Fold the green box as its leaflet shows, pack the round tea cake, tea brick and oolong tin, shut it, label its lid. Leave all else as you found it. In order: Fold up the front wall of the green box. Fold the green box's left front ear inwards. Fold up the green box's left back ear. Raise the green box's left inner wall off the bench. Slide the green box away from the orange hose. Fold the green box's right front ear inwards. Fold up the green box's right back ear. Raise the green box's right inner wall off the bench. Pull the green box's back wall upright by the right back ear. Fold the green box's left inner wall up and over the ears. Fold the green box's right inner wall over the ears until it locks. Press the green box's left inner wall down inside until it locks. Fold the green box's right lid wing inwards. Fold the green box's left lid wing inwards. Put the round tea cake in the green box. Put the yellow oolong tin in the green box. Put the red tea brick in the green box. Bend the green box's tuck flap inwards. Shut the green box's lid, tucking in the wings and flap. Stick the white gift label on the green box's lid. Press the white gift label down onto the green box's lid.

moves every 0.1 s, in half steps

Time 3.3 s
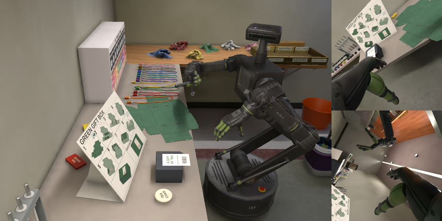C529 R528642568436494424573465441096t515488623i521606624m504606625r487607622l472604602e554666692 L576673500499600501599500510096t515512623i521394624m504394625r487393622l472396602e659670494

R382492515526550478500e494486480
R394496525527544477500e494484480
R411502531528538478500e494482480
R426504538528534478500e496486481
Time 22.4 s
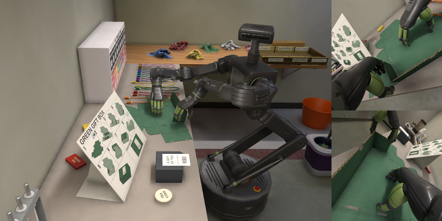C529 R497700605499600498508498400080t515498624i521592626m504595625r488594622l472595607e539674683 L529691570497600499597504525048t515485624i521422625m504421625r488421622l473419610e585628509

Rt500504501i500501500 L480500554500500500500t500495500i500504500m500505500r500505500l500503500
Ri500500499 L490498531t500499500e478490527
Rt500504501 L496498517i500505500m500505500r500505500l500503500
L500498512501500498500t501500500i500498500m500505500r500505500l500503500
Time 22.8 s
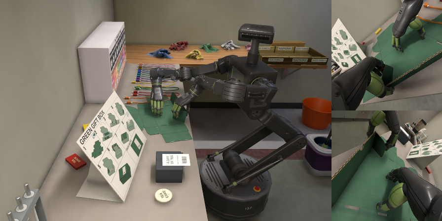C529 R497700605499600498508498400080t515498624i521592625m504595625r488594622l472595607e539674683 L526691578497600498597504525044t514485624i521425625m504426625r488426622l472422610e579626516

Rt500504500 L500498512m500505500r500505500l500503500
Rt500503501 L498498511m500505500r500505500l500503500
Ri500501501m500499501 L497498512m500505500r500505500l500503500
L499498513m500505500r500505500l500504500
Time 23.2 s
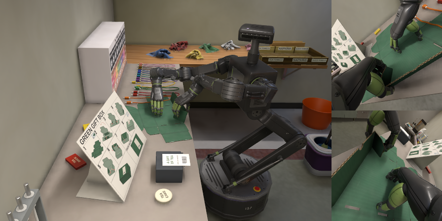C529 R497700605499600499508499400080t515498625i521592625m504595625r488594622l472595607e539674683 L526691581497600499597503525042t514485624i520423625m504432625r488432622l472426610e577626517

Rt500503500i500501500 L499498513501500498500m500505500r500505500l500504500
Rt500506500i500499500m500498500 L498498511m500505500r500505500l500504500
Rt500511500i500496500m500496500 L498500511499500497500m500505500r500505500l500505500
Rt501513501 L499500513m500505500r500505500l500505500
